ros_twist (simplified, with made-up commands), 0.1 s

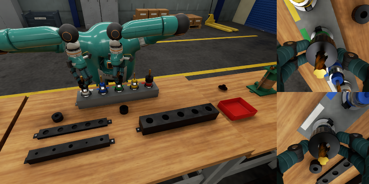R 351 -173 146, -1 0 -100, 71 70 -1, 38, tips 0 -27 145, 12 27 146, -12 28 146. L 354 10 147, -1 0 -100, 91 -42 -1, 38, tips 0 27 145, 12 -27 146, -12 -27 146. Base. Camera 969 -61 549, -74 22 -63, 26 96 3

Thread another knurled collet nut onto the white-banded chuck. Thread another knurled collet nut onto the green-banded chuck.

right_twist: {linear: {x: -0.005, y: -0.001, z: -0.040}, angular: {x: 0.00, y: 0.00, z: 0.00}}
right_gripper: {position: 0.023}
right_thumb: {thumb_x: 0.000, thumb_y: 0.000, thumb_z: 0.000}
right_index: {index_x: 0.000, index_y: 0.000, index_z: 0.000}
right_middle: {middle_x: 0.000, middle_y: 0.000, middle_z: 0.000}
left_twist: {linear: {x: 0.001, y: 0.000, z: -0.042}, angular: {x: 0.00, y: 0.00, z: 0.00}}
left_gripper: {position: 0.023}
left_thumb: {thumb_x: 0.000, thumb_y: 0.000, thumb_z: 0.000}
left_index: {index_x: 0.000, index_y: 0.000, index_z: 0.000}
left_middle: {middle_x: 0.000, middle_y: 0.000, middle_z: 0.000}
cmd_vel: {linear: {x: 0.000, y: 0.000}, angular: {z: 0.00}}
